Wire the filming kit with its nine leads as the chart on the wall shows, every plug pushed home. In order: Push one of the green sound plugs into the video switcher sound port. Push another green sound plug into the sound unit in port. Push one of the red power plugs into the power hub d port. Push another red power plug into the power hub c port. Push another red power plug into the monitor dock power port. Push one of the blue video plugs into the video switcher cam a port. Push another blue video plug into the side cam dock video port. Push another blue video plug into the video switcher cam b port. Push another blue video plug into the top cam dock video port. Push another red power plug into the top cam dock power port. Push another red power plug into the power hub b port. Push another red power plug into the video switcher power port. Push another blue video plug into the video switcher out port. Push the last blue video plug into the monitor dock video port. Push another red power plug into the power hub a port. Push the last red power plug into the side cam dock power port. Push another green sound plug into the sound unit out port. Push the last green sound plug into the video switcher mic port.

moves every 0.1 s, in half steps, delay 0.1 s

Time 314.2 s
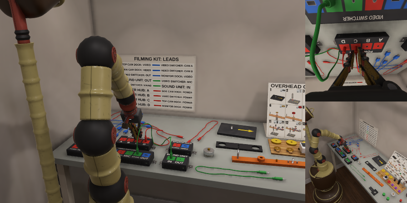C519 R475649554512590542404500528011e459529438

hold
hold
hold
hold
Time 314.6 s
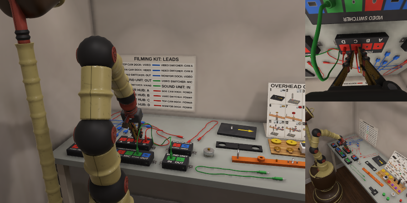C519 R475649553512590542404499528019e459529438

R499496494497500500500
R494488472490500503500
R486472450483500505500
R482444448475500506500
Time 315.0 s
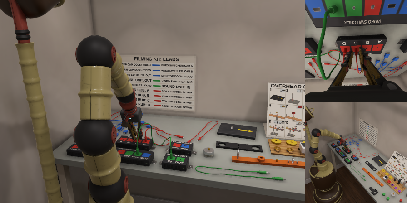C519 R473646548510593536404500528021e459528434

R484422462470500509500
R486408479466500511500
R489408489466504511500
R502414501469522511500
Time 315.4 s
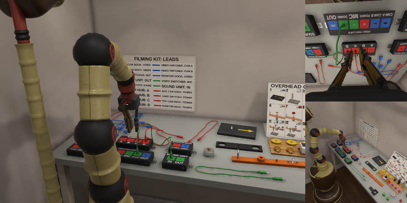C519 R470629542504599514404500529021e459526435

R517426511474542510500
R531450522483558509500
R539472528491566505500
R544490532498572503500
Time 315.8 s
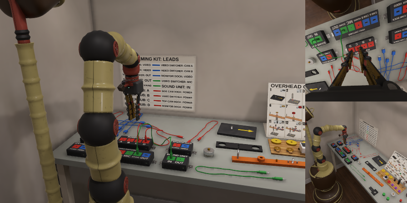C519 R475618547500600500422500562021e461526446

R544494532500572500500
R544496532500572500500
R544496532500570500500
R541498532500570500500
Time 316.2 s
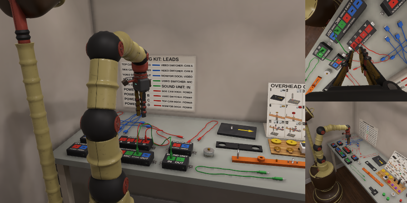C519 R484618554499600500464500593021e463527454

R542498531501570498500
R539502528501572498500
R537506527501572498500
R534512524501570498500
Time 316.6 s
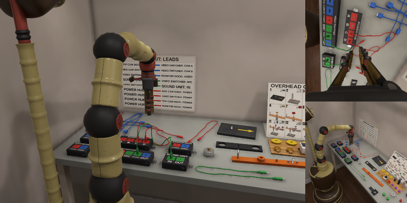C519 R492619561500600500515500599021e467529462

R532518520500570500500
R527526514502570501500
R524532511503570500500
R519536508501566498500
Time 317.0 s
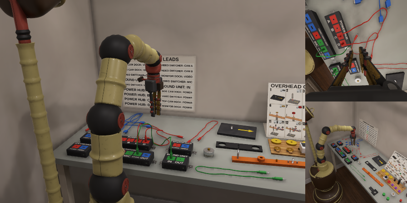C519 R498625565499600500562500578021e469531467

R518538506500562500500
R516534505500552500500
R513526503501542498500
R508512499501526498500
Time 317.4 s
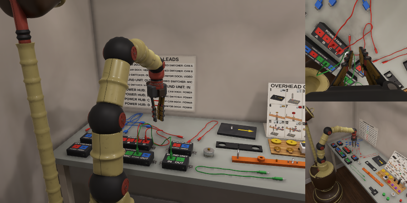C519 R501633567500600500587500549021e471533471

R502502497
hold
hold
R494520495502500501497
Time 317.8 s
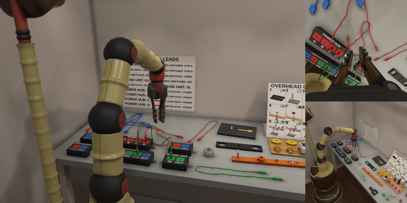C519 R502633567500600500589500545021e471533471

R489546491502500501497
R492566491500500500500
R497570495
R501568496
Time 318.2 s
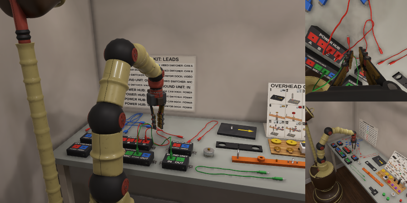C519 R500646566500600500589500545018e472535474

R501560496
R501542496
R498528496
R487514497
